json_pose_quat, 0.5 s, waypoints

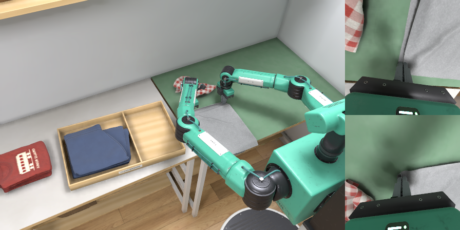R 740 -83 797, -8 0 -100, -100 0 8, 2. L 754 136 796, -9 0 -100, -100 0 9, 2. Base. Camera -241 778 2166, 57 -30 -76, -44 -90 3
{"right": {"position": [0.740, -0.083, 0.797], "rotation": [0.027, 0.707, -0.706, -0.027], "gripper": 0.002}, "left": {"position": [0.754, 0.136, 0.796], "rotation": [0.033, 0.706, -0.707, -0.030], "gripper": 0.002}, "base": [0.000, 0.000, 0.000]}

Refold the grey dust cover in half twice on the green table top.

{"right": {"position": [0.749, -0.082, 0.800], "rotation": [0.049, 0.706, -0.705, -0.047], "gripper": 0.000}, "left": {"position": [0.758, 0.136, 0.798], "rotation": [0.052, 0.705, -0.706, -0.048], "gripper": 0.000}}
